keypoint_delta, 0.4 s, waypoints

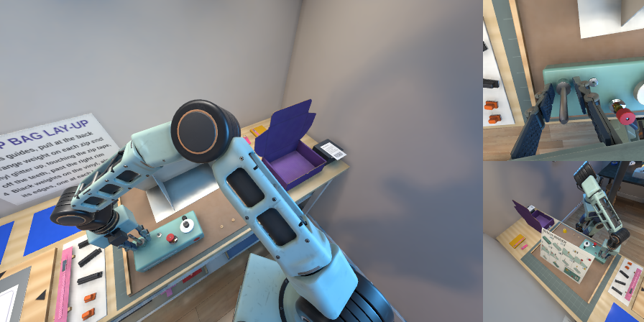R -361 613 160, 0 100 0, 75 0 66, 38. Base. Camera 1525, 0 75 66, 100 0 0

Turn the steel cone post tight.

R500499500544500485456500516 B500500500
